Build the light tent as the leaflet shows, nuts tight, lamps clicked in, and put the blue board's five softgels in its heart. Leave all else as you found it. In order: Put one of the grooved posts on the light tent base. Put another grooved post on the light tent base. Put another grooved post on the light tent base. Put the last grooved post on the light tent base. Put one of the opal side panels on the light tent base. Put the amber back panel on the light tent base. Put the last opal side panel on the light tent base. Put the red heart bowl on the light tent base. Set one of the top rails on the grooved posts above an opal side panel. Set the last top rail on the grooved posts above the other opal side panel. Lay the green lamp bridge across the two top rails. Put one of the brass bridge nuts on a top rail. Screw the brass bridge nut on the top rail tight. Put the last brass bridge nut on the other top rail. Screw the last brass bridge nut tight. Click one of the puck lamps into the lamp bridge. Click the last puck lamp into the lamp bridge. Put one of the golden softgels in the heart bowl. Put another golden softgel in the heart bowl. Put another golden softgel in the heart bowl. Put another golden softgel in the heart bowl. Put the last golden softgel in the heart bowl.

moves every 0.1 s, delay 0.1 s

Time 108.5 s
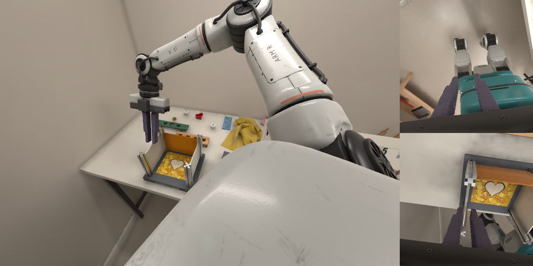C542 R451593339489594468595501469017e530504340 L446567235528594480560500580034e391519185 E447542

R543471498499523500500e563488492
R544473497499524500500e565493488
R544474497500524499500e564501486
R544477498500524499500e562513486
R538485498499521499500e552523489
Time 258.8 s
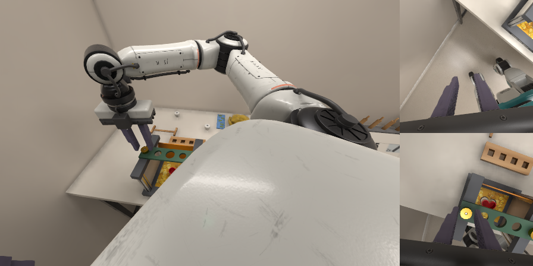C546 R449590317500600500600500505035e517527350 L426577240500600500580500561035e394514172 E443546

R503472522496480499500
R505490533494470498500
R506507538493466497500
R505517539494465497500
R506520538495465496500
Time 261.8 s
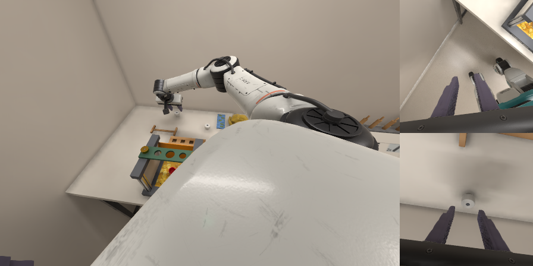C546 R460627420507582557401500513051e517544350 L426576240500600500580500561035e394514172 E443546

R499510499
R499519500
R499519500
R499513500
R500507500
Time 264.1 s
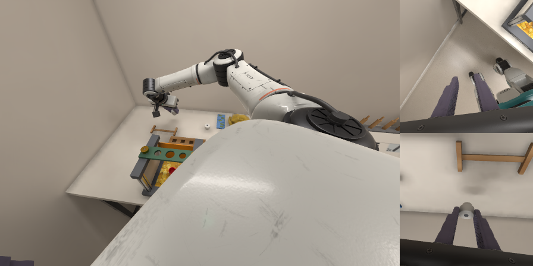C546 R459617399517582555405500531032e518538351 L426576240500600500580500561035e394514172 E443546

R503482447500514499500
R504479448499513500500
R506476450499513500500
R507473451500512499500e490488497
R507471452499511499500e487477495
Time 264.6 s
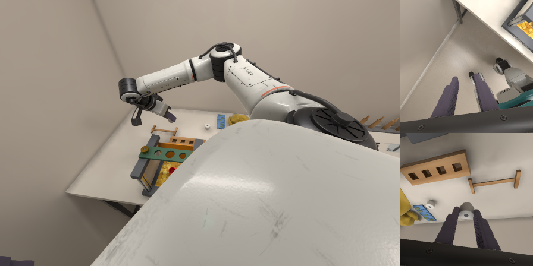C546 R462606371529582549415499553032e514534350 L426576240500600500580500561035e394514172 E443546

R508469453499511499500e487468493
R509470453499512499500e486464490
R507471453499513499500e483461486
R504474450500515499500e479461481
R501480447500517499500e475465477
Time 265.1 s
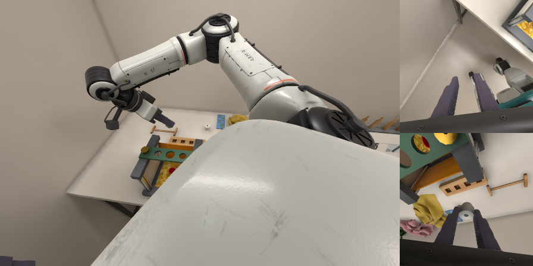C546 R466590345539582541428500570032e506515343 L426577240500600500580500561035e394515172 E443546

R494491446499520499500e468475474
R487501447499523500500e465486474
R486507455499520500500e469498479
R488509466499515500500
R493507481500509501500
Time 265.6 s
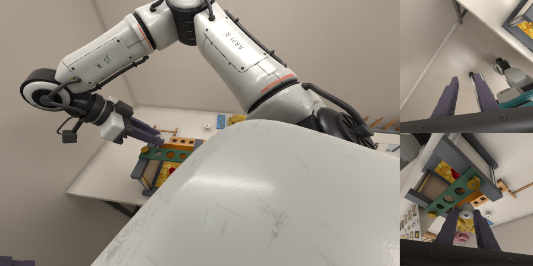C546 R462588319552582524457500590032e490508331 L426577240500600500580500561035e395514173 E443546

hold
hold
R500500500
hold
R500503499
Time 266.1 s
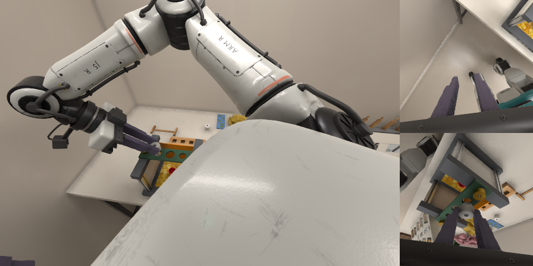C546 R460589315553582522462500593032e489509331 L426577240500600500580500561035e394514172 E443546

R501506498
R501508499
R500507500
R500507500
R500506499
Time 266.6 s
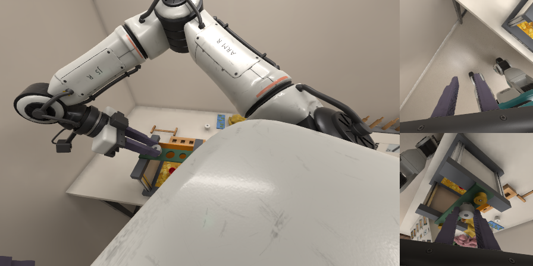C546 R461593315553582522462500593032e488511331 L426577240500600500580500561035e394514172 E443546

R500504500
R500501500499500500500
hold
hold
R500504500
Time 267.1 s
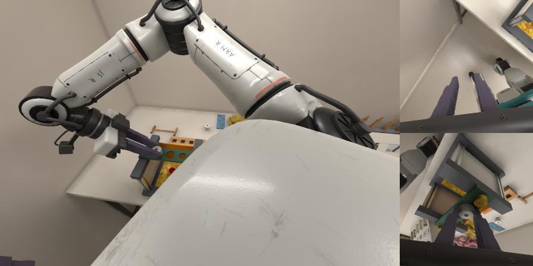C546 R461594315553582521462501593032e488511331 L426577240500600500580500561035e394514172 E443546

R500508500
R499510500
R499513500
R500513500
hold
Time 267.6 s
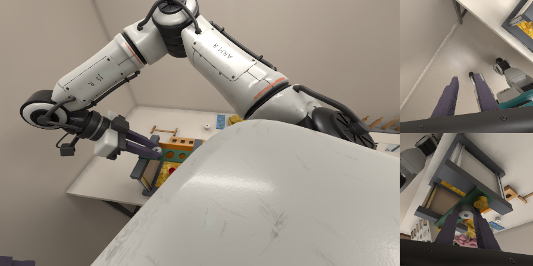C546 R460595315554581522462500593032e486513331 L426577241500600500580500561035e394514173 E443546

hold
R499509500
R499505500
R500501500
R500498500
R500497500
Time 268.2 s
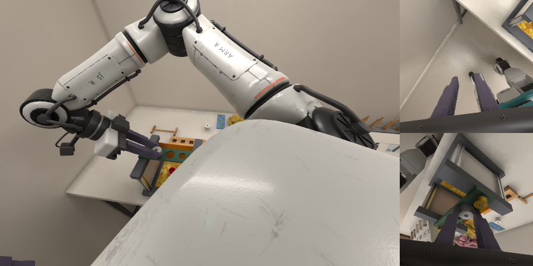C546 R461595315553582521462500593032e488512331 L426577240500600500580500561035e394514172 E443546

hold
hold
hold
R500500500
R500502500
hold
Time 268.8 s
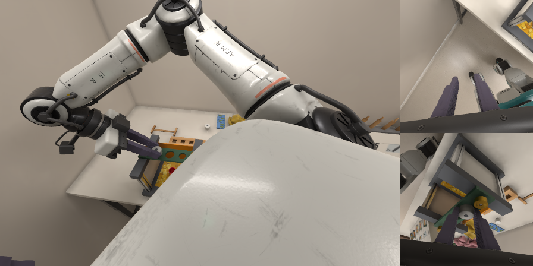C546 R461595315553582521462500593032e488512331 L426577240500600500580500561035e394514172 E443546

hold
hold
R500500499500500500511
hold
hold
hold
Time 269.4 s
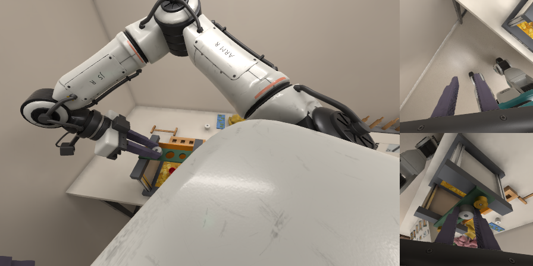C546 R461595315553582522462500593043e487512331 L426577240500600500580500561035e394514172 E443546

hold
hold
hold
hold
R500489500
R501477502500501500508
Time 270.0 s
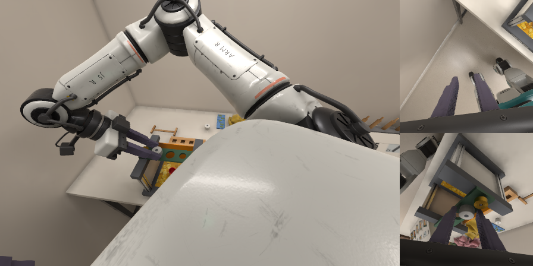C546 R461593315553582521462500593043e488511331 L426577240500600500580500561035e394514172 E443546

R507472509500506501500
R513475518499512503500
R520491528498518505500e538494521
R526509535499522506500
R527519538499524506500
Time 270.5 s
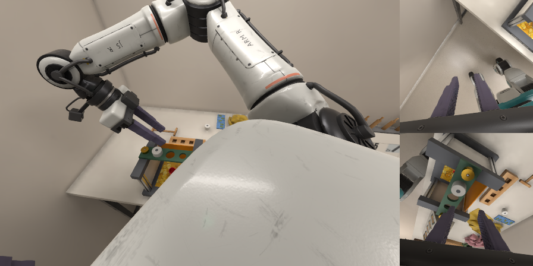C546 R469586327550586506487500599051e505508340 L426577240500600500580500561035e394514172 E443546

R526522538500524506500
R526522539501524506500
R525521539502524507500
R525522539502524507500
R525522539503524506500e542522507
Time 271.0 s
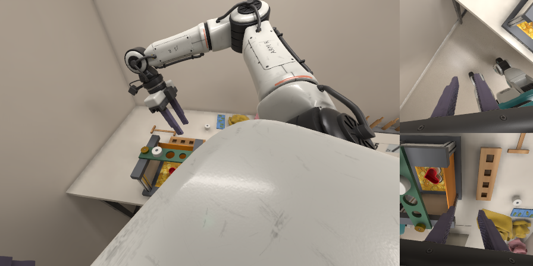C546 R483598348537592486534501594051e531518350 L426577240500600500580500561035e394514172 E443546

R525521540504523505500e538526505
R524521540504523505500e535524502
R525521541505524506500e533519499
R524521541505524505500e529518497
R524522541505524504500
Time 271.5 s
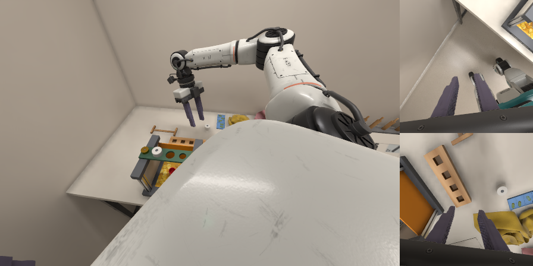C546 R497610371519596479573501569051e550530350 L426577240500600500580500561035e394514172 E443546

R524523541506523504500
R521526536506520503500
R518529529505516502500
R511530519504511501500
R506528511503506501500
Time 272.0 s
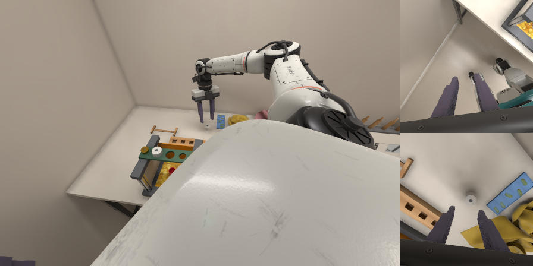C546 R508625388507598483592500539051e554535350 L426577240500600500580500561035e394514172 E443546

R502517505
hold
hold
hold
R499510499
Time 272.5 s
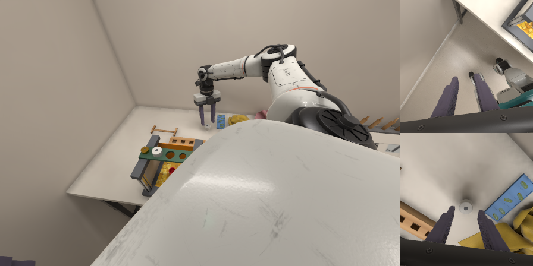C546 R508629389506599484593500538051e554536350 L426577240500600500580500561035e394514172 E443546

R498519499
R498519499
R499513500
R500507500500500500500
R500502500
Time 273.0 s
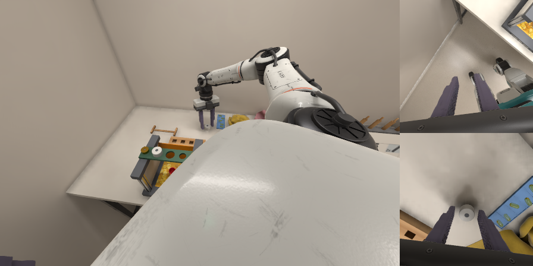C546 R508637389507599484593500538051e550538351 L426577240500600500580500561035e394514172 E443546

hold
R500500500500500500460
R500500500500500500460
R500500500500500500460
R500500500500500500460
R500500500500500500467
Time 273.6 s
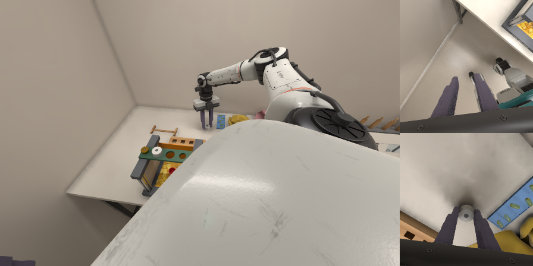C546 R508637389507599484593500538032e550538351 L426577240500600500580500561035e394514172 E443546

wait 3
R500488499
R499475496500498500500
R495468484500494500500
R490467471500489500500
R488467463499486500500
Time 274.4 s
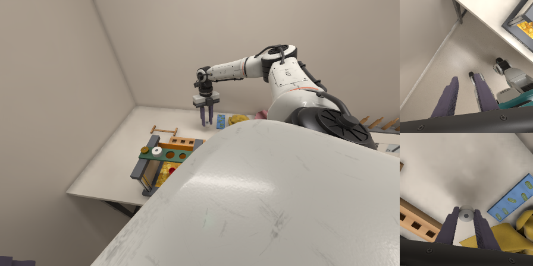C546 R506626384507599485590500544032e558536349 L426577240500600500580500561035e394514172 E443546

R487468460499485499500
R487469458499484499500
R487469458499483500500
R486469458498484500500
R486469458498484499500
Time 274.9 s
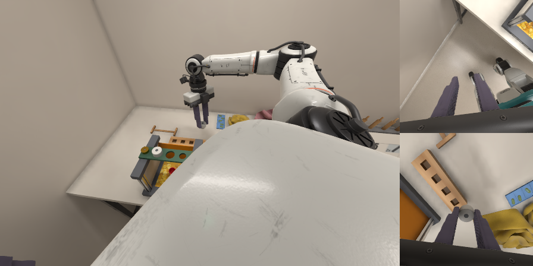C546 R499608362511599489572500569032e562534347 L426577240500600500580500561035e394514173 E443546

R486469457499484499500
R486468457499484500500e488487503
R486469457499483500500e483484504
R486469458499484499500e479481504
R486469458498484499500
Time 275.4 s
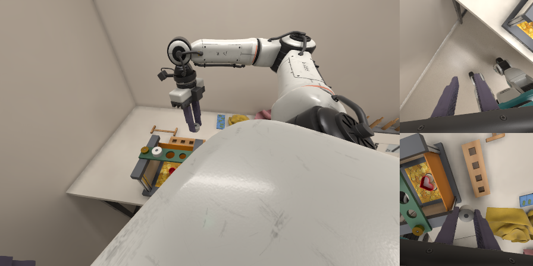C546 R491591339515599493548499588032e555527349 L426577240500600500580500561035e394515173 E443546

R486469458498484499500
R485474456499483500500
R486484457499483500500
R489504467498488500500
R492522478498492500500
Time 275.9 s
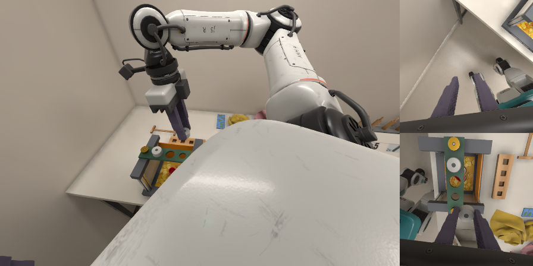C546 R484578316517599498518499598032e540517349 L426576241500600500580500561035e395514173 E443546

R496530489
R498529496
R499517499
R500505500
hold
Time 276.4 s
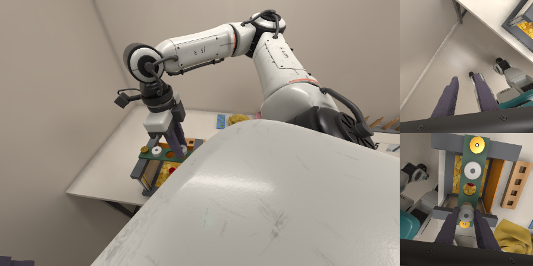C546 R482590312517598497514500599032e536520350 L426576240500600500580500561035e394514172 E443546

hold
R500503500e499496499
R500507500e497498499
R500508500500499500500
R500507500
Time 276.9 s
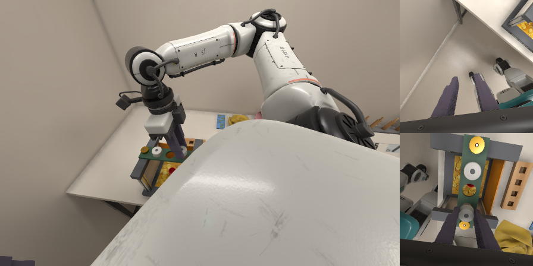C546 R482593312517598497514500599032e536520350 L426577240500600500580500561035e394514172 E443546

R500506501
R500506500
R500504500
hold
hold
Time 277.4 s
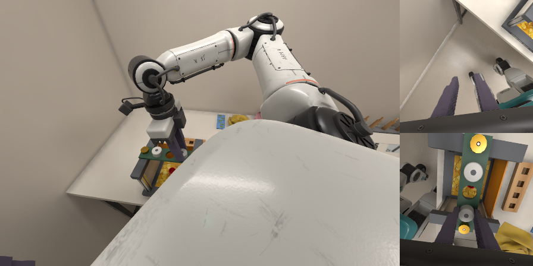C546 R482595312517599497513500599032e536521351 L426577240500600500580500561035e394514172 E443546

R500504500
R500508500
R500510500
R500513500
R500513500
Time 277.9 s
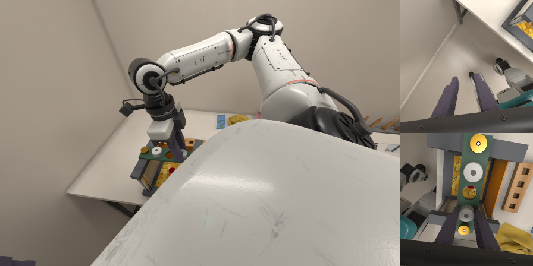C546 R482596312517599498513500599032e535522351 L426577241500600500580500561035e394515173 E443546

hold
hold
R500509500
R500505500
R500501500
R501498500
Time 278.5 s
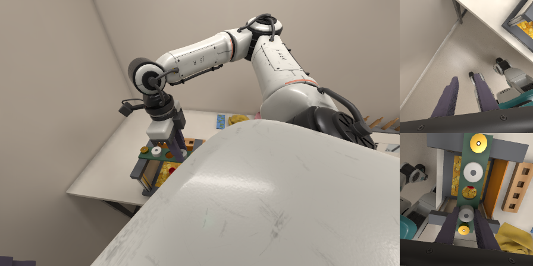C546 R482596312517599498513500599032e535522351 L426577240500600500580500561035e394514173 E443546

R500497500
hold
hold
hold
R500500500
R500502500
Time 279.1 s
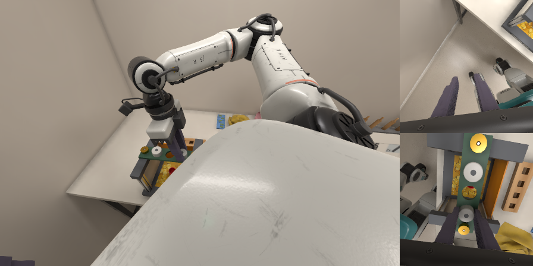C546 R482596312517598497513500599032e536522351 L426577240500600500580500561035e394514172 E443546

hold
hold
hold
R500500500500500500511
hold
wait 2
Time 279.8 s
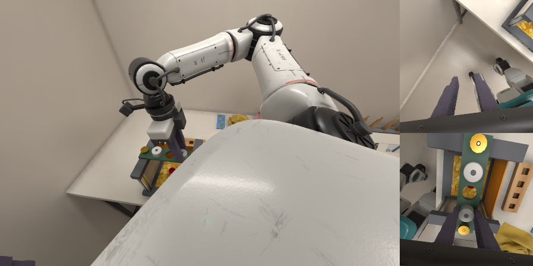C546 R482596312517599498513500599036e536522351 L426577240500600500580500561035e394514172 E443546

hold
hold
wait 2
R500489500
R501477501500502500473
R505471510500509500500
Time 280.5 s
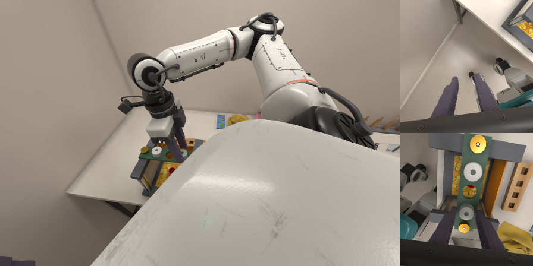C546 R482591312517599497514500599043e537520350 L426577240500600500580500561035e394514172 E443546

R511474521500518500500
R516490532500528500500
R520508539500535500500
R522518542500538500500
R522520543501539500500
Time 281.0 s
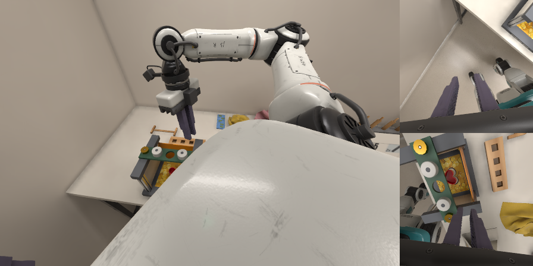C546 R491588330512599488564501577016e557528348 L426577240500600500580500561035e394514172 E443546

R521521544501539499500
R520521544501538499500
R521521545502538500500
R521521545502539500500
R521521545501539499500
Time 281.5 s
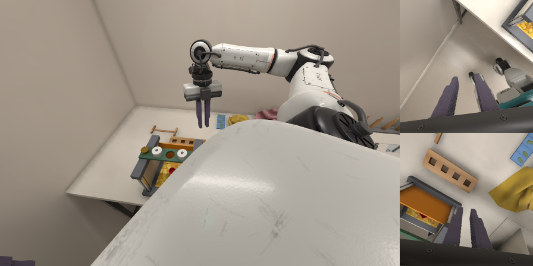C546 R503600354501599484599501512016e573538342 L426577240500600500580500561035e394514172 E443546

R521521545501538499500
R520521546502538500500e510507492
R520520546502539500500e506506495
R520520547502539499500e502503497
R521521547502539499500e499501501
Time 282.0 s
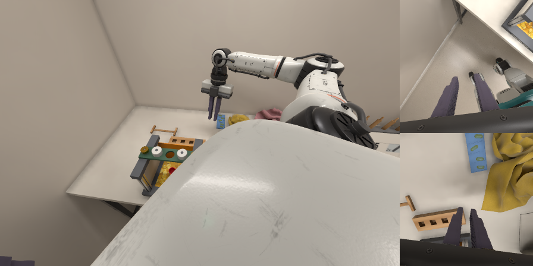C546 R515611379491599487581499441016e577541339 L426577241500600500580500561035e394514172 E443546

R521521547502539499500
R520522545501538499500
R517525541501533500500
R515529535502528500500
R510530524502519499500
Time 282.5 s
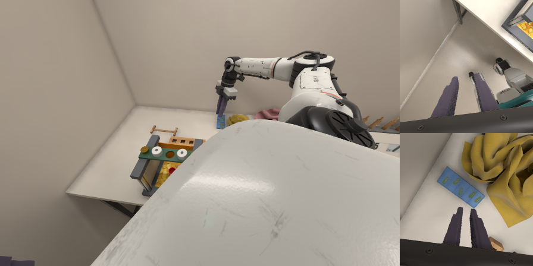C546 R526625402486599495527499404016e572539343 L426577240500600500580500561035e394514172 E443546

R504528513501510499500
R500518506
hold
hold
hold
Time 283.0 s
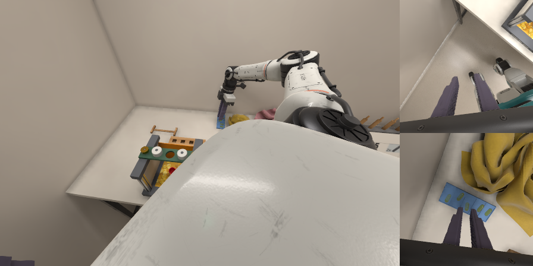C546 R527633406487599497518500402016e567539345 L426577240500600500580500561035e394514172 E443546

hold
hold
R501501500501498496500
R503503500502496492500
R503507501502496491500
R503510501502496492500
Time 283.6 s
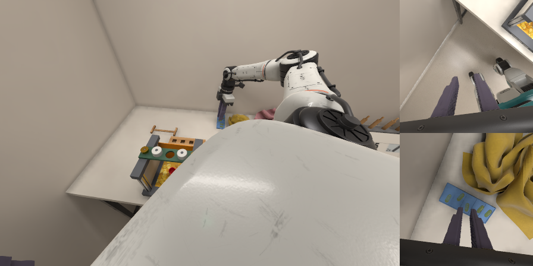C546 R528634406494600499522500402016e565539346 L426577240500600500580500561035e394514172 E443546

R502511500
R501511500
R500507500
R500502500
hold
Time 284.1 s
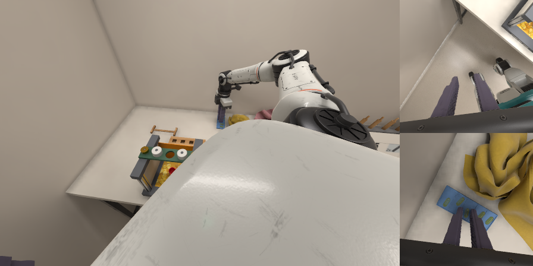C546 R528638406500600500525500403016e563539347 L426577240500600500580500561035e394514172 E443546

R500499500500500500497
hold
hold
hold
R500500500500500500497
hold
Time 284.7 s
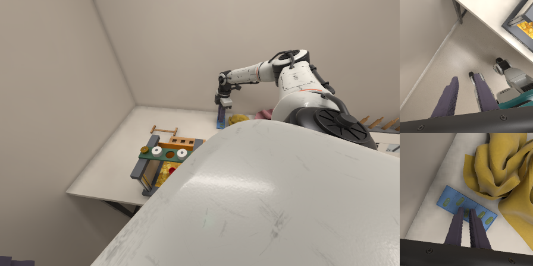C546 R528638406500600500525500403010e563539347 L426577240500600500580500561035e394514172 E443546

R500500500500500500497
hold
hold
hold
R498489499500496500500
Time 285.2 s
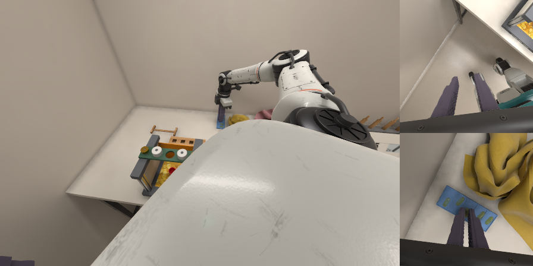C546 R528638406500600500525500403008e563539347 L426577240500600500580500561035e394514172 E443546

R494479496500490501500
R489481491499478503500
R484488487497467504500
R481492485496462504500
R480494484496462504500
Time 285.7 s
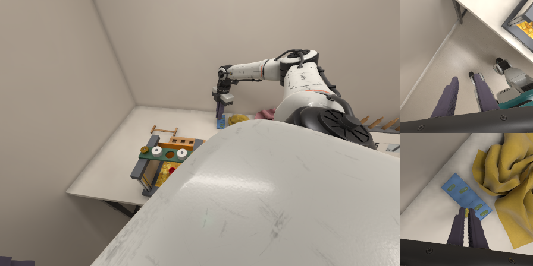C546 R523630402496600497560500420008e566538346 L426577240500600500580500561035e394514172 E443546

R481494484496462504500
R483494484495462503500
R483495484495462502500
R483495484495463501500
R484494484495463501500
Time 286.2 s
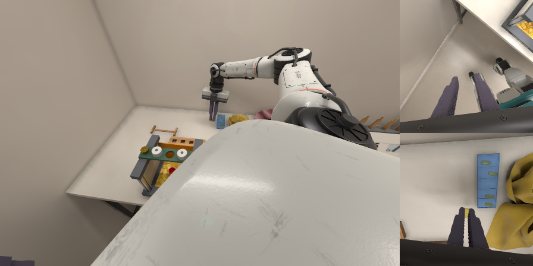C546 R513627393497599485598500481008e559538348 L426577240500600500580500561035e394514172 E443546

R485494485494463500500
R486494485494464499500
R486492484495465499500
R487490484496465498500
R487489484496465497500e483492502
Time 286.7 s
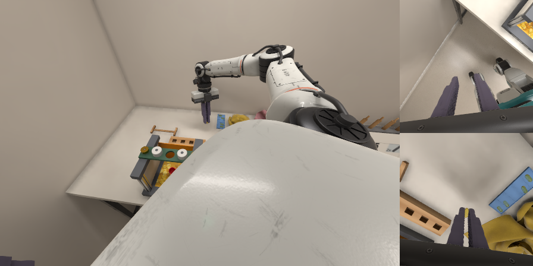C546 R505623384512597478587500549008e549536351 L426577240500600500580500561035e394514172 E443546

R487487483496466497500e483492503
R488485482497466496500e486493502
R489484481497467496500e488491501
R489481480498468496500e489491501
R489478478498468496500
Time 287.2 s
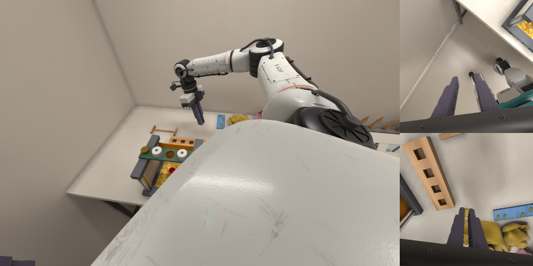C546 R498615374531594487539500592008e542532352 L426577240500600500580500561035e394514172 E443546

R489475476498468496500
R490470473499469495500
R491465470500470495500
R492462468500473496500
R493461466500476497500
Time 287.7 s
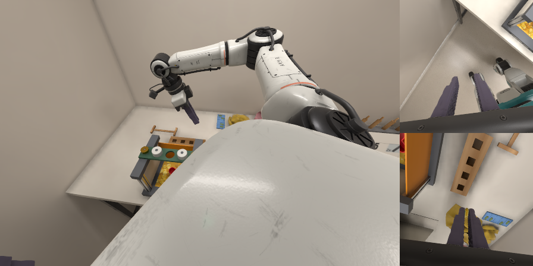C546 R492599359540591509480500598008e539526351 L426577240500600500580500561035e394514172 E443546

R492464463500477496500e488475496
R490468460501476496500e480464492
R488474456501476496500e475464490
R486482453501476497500e469465486
R484492451501476497500e462468483
